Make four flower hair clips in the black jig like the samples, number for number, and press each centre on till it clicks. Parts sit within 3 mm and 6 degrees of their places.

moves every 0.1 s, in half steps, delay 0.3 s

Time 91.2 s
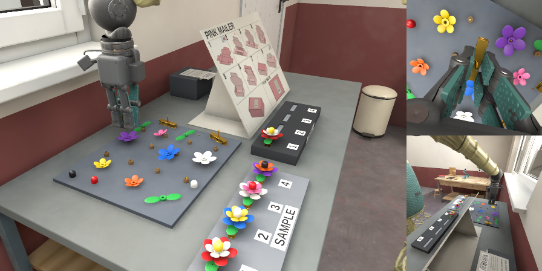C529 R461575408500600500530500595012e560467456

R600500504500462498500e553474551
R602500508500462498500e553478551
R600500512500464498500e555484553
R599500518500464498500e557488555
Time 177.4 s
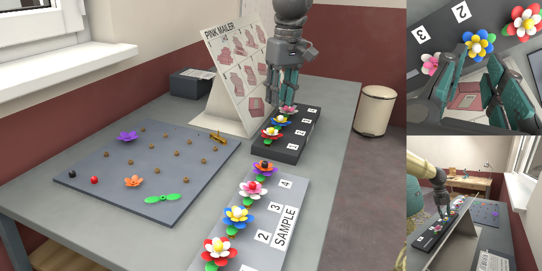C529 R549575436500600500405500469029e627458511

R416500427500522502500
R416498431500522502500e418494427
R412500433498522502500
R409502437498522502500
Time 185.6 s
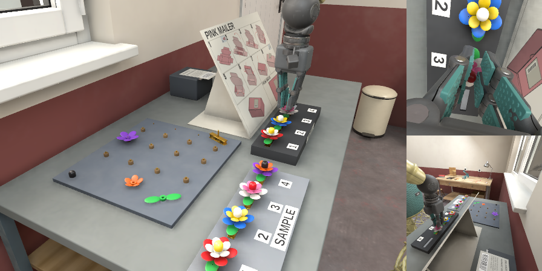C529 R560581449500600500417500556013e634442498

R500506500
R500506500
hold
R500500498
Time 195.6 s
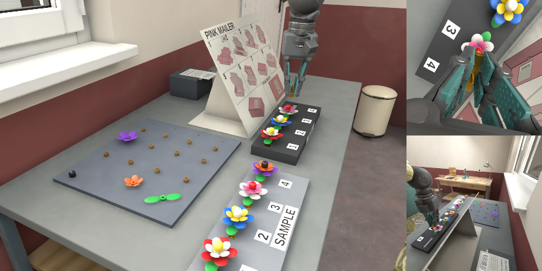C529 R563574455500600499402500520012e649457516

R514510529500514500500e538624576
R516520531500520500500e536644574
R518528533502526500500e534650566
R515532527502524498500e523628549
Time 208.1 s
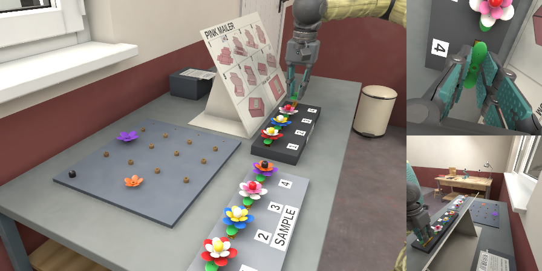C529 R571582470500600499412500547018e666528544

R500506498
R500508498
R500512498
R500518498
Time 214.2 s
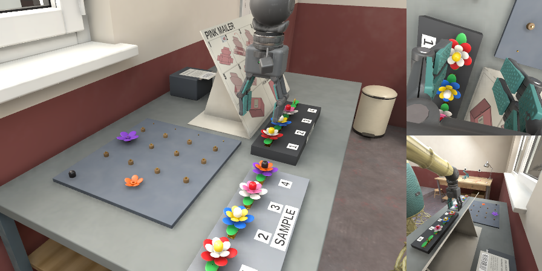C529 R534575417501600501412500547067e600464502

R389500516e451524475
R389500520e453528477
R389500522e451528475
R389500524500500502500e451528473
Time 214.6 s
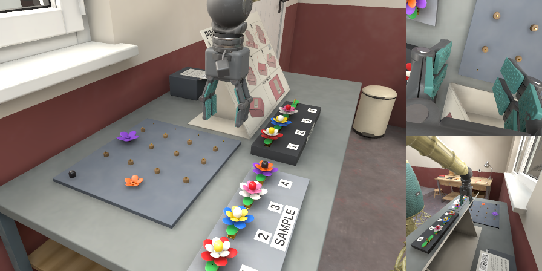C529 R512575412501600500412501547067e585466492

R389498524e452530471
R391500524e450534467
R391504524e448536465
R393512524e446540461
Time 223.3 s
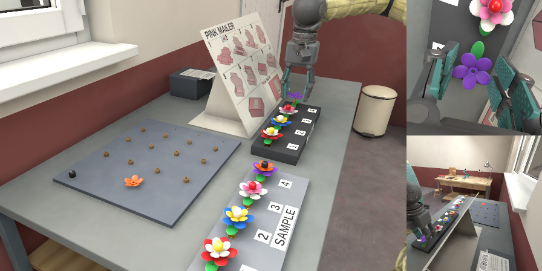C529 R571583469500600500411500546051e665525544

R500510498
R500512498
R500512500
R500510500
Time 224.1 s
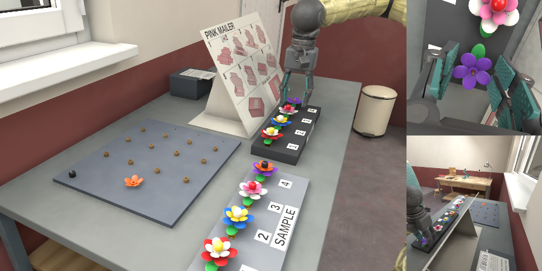C529 R571587469500600500411500546051e665526544

R500500500500500500509
hold
hold
R500498498
R500496498
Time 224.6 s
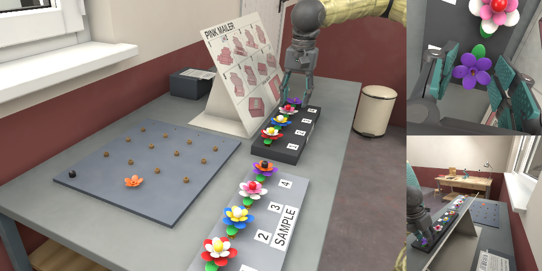C529 R571587469500600500411500546056e665526544

R500484498
R498472498500500500490
R495460490
R489454479500502500500
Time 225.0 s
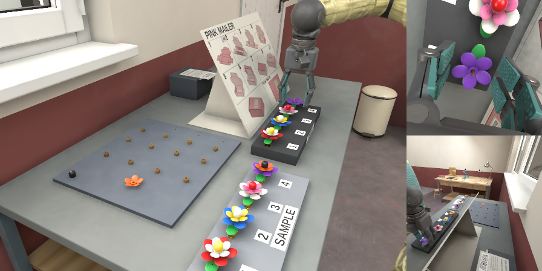C529 R571587469500600500411500546060e665526544

R472458458500504500500
R457470438500506500500
R448484423500508500500
R445494415500510500500e390386456
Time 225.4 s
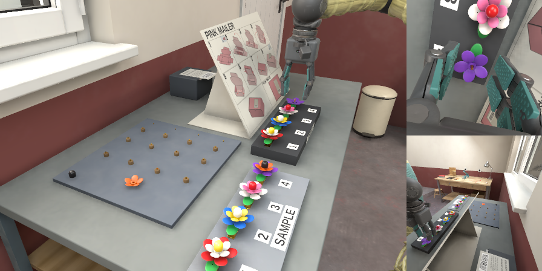C529 R570579467500600500412500547050e663520543

R443498413500510500500e383402447
R443500411498510500500e385416442
R441500411498510500500e389428438
R441498409498510502500e392438432
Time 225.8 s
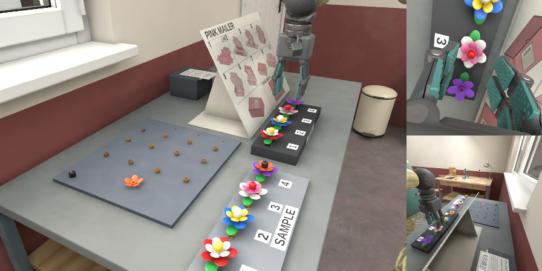C529 R560575452500600500415500552050e643494536

R437500410498510502500e394450430
R435500414498510502500e398460426
R428500420498510502500e404468427
R422500426498510500500e410478429
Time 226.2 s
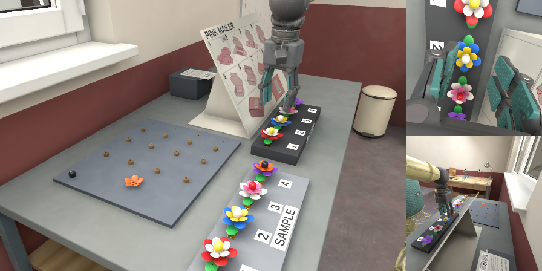C529 R547575433500600501419500558050e618477521

R418500431498510500500e414486429
R413500435500508502500e420492431
R409500443500508502500e426498434
R405500447498510502500e429504436
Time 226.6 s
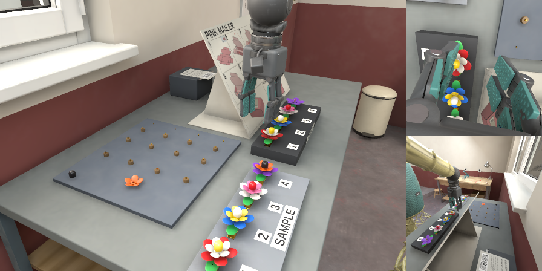C529 R532575415501600500423500564050e597470505

R403500451498510502500e433508438
R402500453500510502500e435512436
R402502455500510502500e437516436
R402500453500510502500e440518435
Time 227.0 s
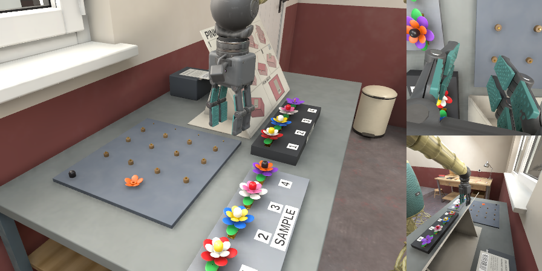C529 R514575402501600500427500569050e580469490

R402500453500510502500e442520435
R402502455500510502500e444524433
R402506455500510502500e444528431
R406514455500510502500e444536431
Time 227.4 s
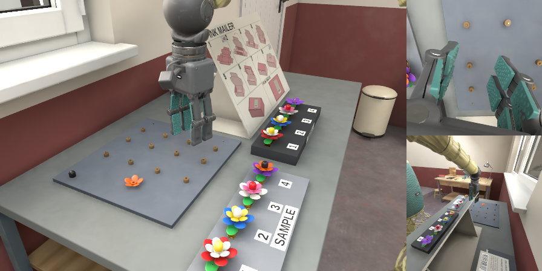C529 R493575391501600500432500574050e567472475

R420530462500510502500
R435544472500510502500
R459544486500508502500
R480538495500506502500
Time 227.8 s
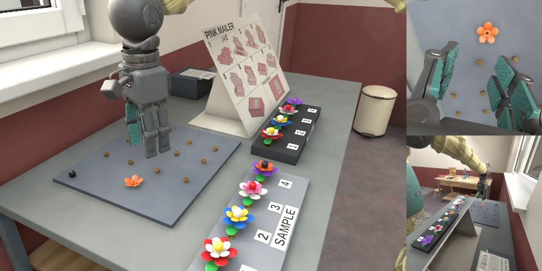C529 R473576381501600500438500578050e554478460

R494522500
R500508502
hold
hold
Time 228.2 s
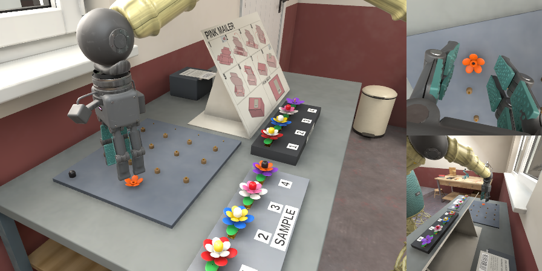C529 R464585376501600500443500582050e548485452

hold
hold
R500508500500500500494
R500518500
R498528500e494518504
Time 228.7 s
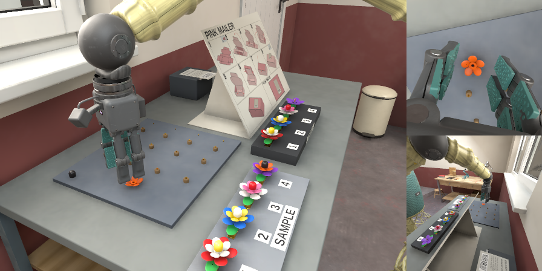C529 R464586377500600500443500582050e548485452

R498534500
R500532502
R502526500
R502514498
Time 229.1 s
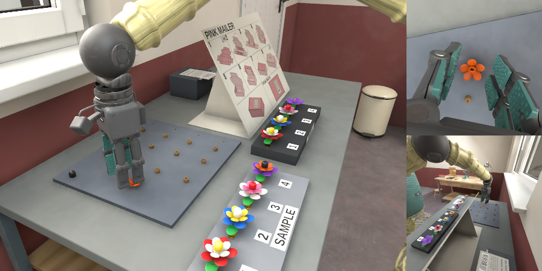C529 R463590377500600500443500582044e547487452

hold
hold
R500498500500500500489
hold
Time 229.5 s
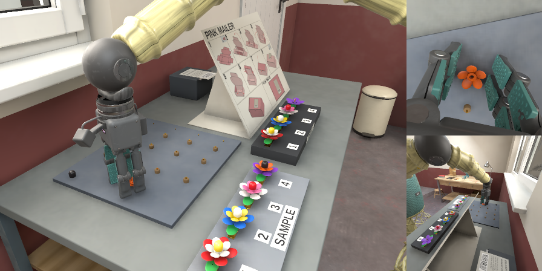C529 R464595377500600500443500582044e545489451

hold
R500500500
hold
hold
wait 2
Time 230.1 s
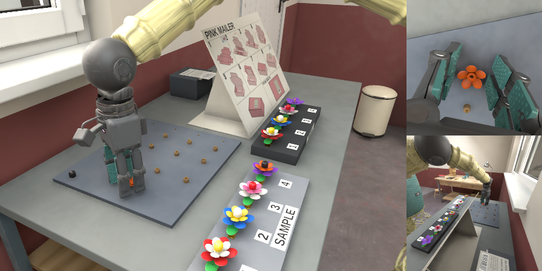C529 R464595377500600500443500582044e545489451

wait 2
R500484500
R500466500
R500440498e514476507
R504428500e518470509
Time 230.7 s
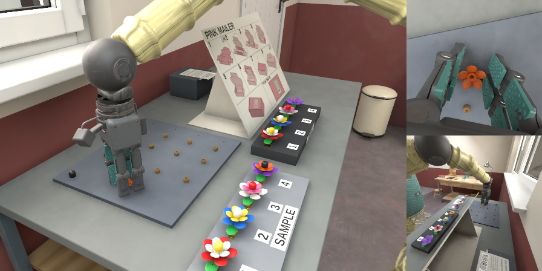C529 R463595377500600500443500582034e545489451

R514430509e523464517
R529446518500498500500e529464528
R556462533e541462550
R579476548500498500500e552462569
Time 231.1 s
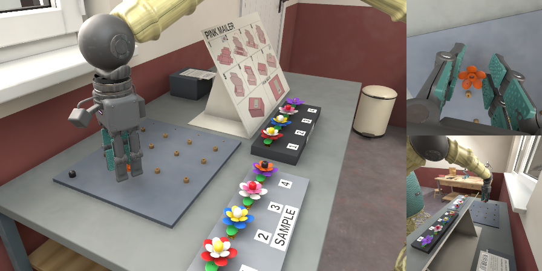C529 R464584377500600500443500582034e548484452

R591488557500496500500e560464575
R595496559e562470578
R595500559500496498500e564476578
R597500561500496498500e566480576
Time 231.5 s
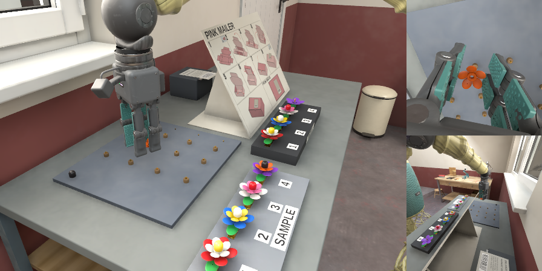C529 R475575384499600500442500581034e557476463

R597502561500496498500e568484574
R597502561e570488572
R597500559500496498500e572492570
R597500559e578494570
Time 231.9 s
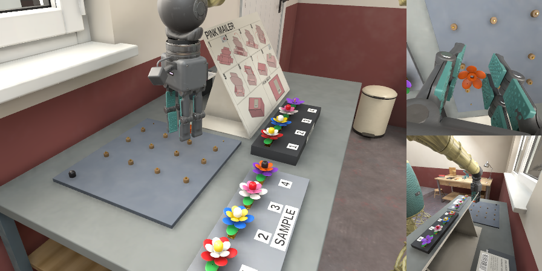C529 R495574397499600500440500580034e570470479

R597500561500496498500e580500569
R595502561e582506569
R595502563502496498500e586512569
R590500567e592518571
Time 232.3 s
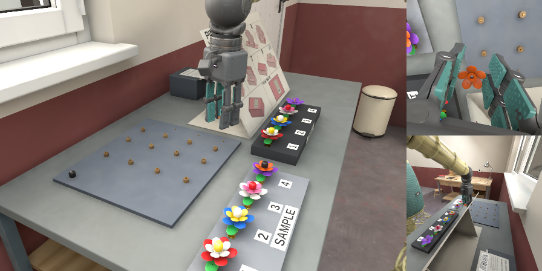C529 R515574410499600499438500578034e587468495

R586500573500496498500e598526572
R582500579e604536570
R577502584502496498500e610550572
R573502588502496498500e614564570
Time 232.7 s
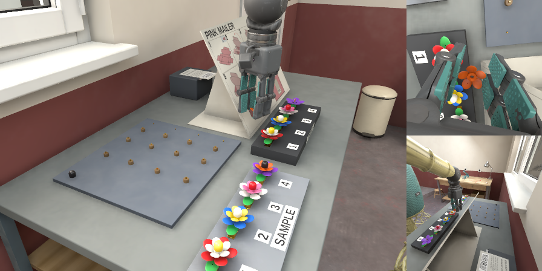C529 R535574424499600500436500576034e606470511

R567502592e618576567
R563504594502498498500e619590563
R557512587502496498500e609602554
R550522577502496498500e594606543
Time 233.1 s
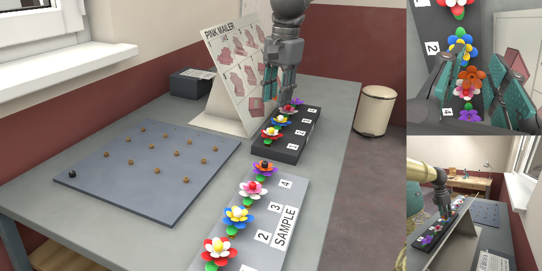C529 R551574442499600499433500575034e630481527

R533528552
R517528527502498498500
R506518508
hold
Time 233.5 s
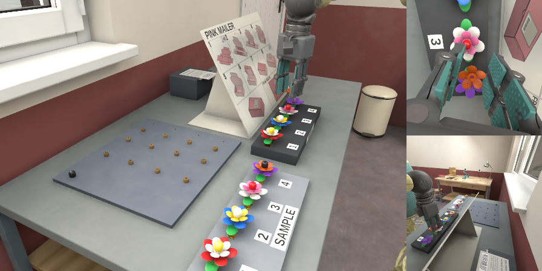C529 R563577461499600499432500573034e654503540

hold
hold
R504500504e506514502
R508502506e512532507
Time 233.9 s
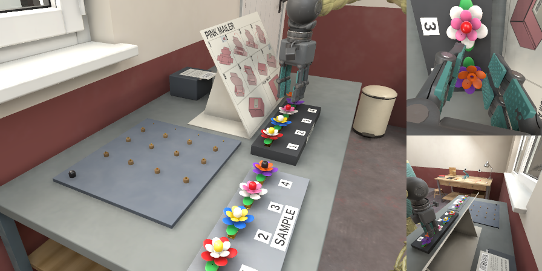C529 R566581464500600500431500572034e658510541

R511504511e518546509
R513504513e520544507
R511504511
R508502506
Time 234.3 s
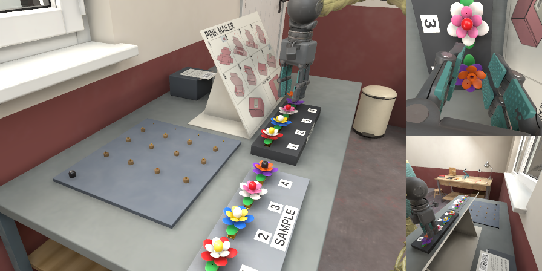C529 R567581465500600500431500572034e659513542

R504504502
R502506500
R500506500
R500506498
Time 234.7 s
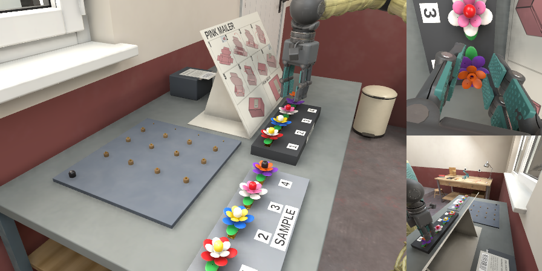C529 R569582467500600500431500572034e663520543

R500506498
R500506498
R500506500
R500506500
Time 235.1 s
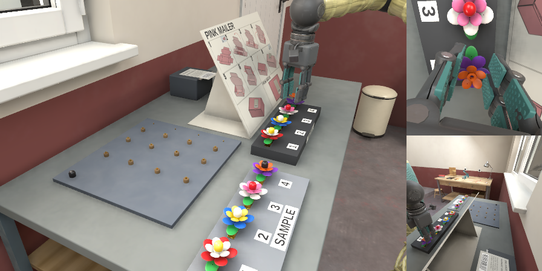C529 R569583468500600500431500572034e663521543

R500504498
hold
hold
hold
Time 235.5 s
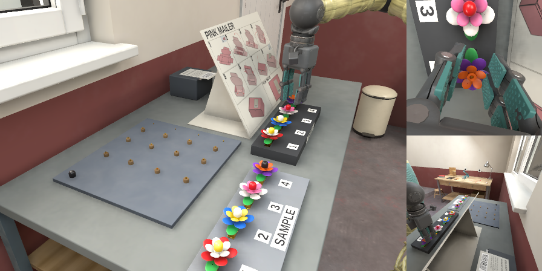C529 R569585468500600500431500572034e663521543

hold
hold
Re498482496
Re498470494
Re500466494
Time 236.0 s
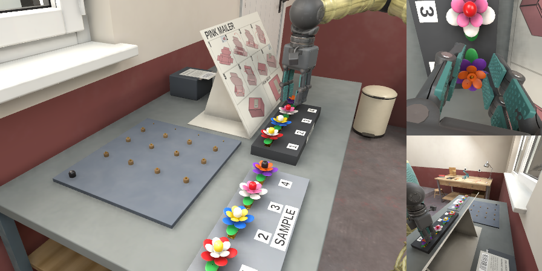C529 R569585468500600500431500572034e663521543

Re500468494
Re498466492
Re499458490
Re499452488
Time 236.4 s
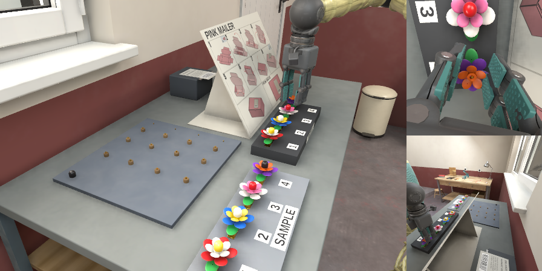C529 R569585467500600500431500572034e663516543

Re501458490
hold
hold
hold
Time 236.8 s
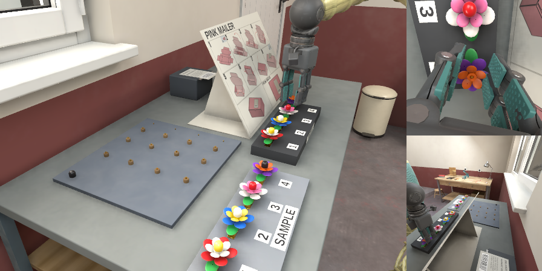C529 R569585468500600500431500572034e663507541

R498500498e498506502
R498500496500498500509e498512504
R498500498e496510502
Re500506502
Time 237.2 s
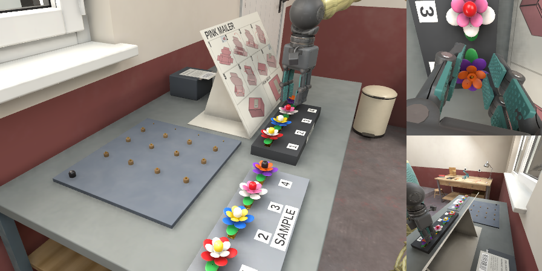C529 R569585468500600500431500572034e663505540

hold
R500496498
R500484498e504516504
R498470496500500500486e498524504
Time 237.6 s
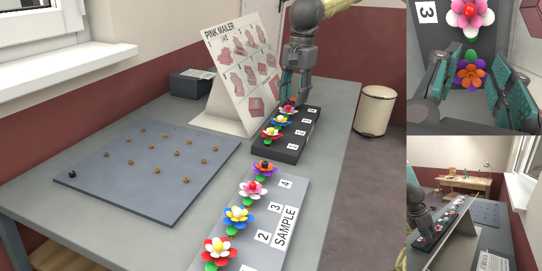C529 R569585467500600500430500572044e662507541

R489462483e478494497
R476460465e456464492
R461468442e425422476
R452480425e404398461
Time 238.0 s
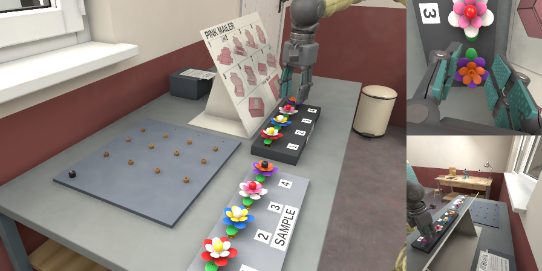C529 R569582467500600500430500572043e663509541

R445490415e391390448
R441498413e383404439
R435500410e381418435
R433498410e384434431
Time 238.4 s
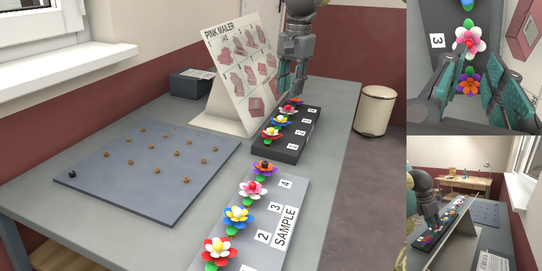C529 R561575456500600500430500572030e648494536

R429498414e390446430
R422500420e394460430
R414500429498498502500e400474432
R409500437e407484435
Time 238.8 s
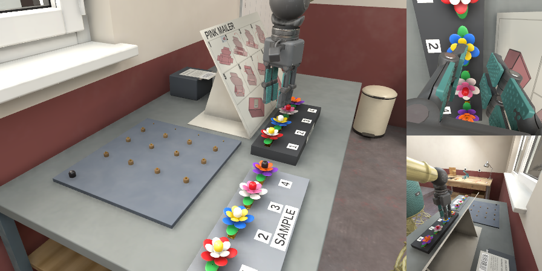C529 R548575437500600500430500572030e622475522

R405498445500496502500e413492437
R398498452500496502500e419500439
R394498458498496502500e423506444
R394500464498496502500e427510444
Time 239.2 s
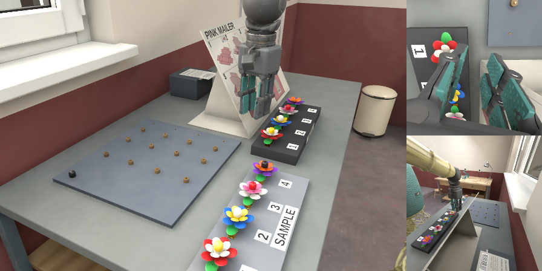C529 R531575421500600500430500571030e600468506

R394500466500496502500e429514444
R394500466500496502500e431520442
R394498464500496502500e433522442
R394500466500496502500e433524440
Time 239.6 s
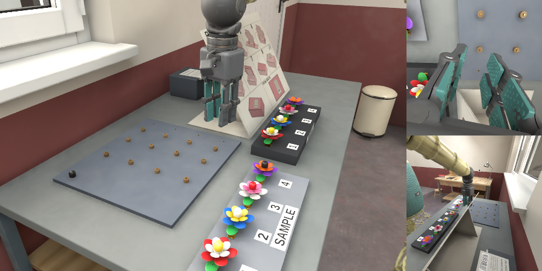C529 R509575411501600500427501569030e583469493

R392498466500496502500e435526436
R392500466500496502500e438530434
R394500464502496502500e440534433
R394498464502496504500e442536431
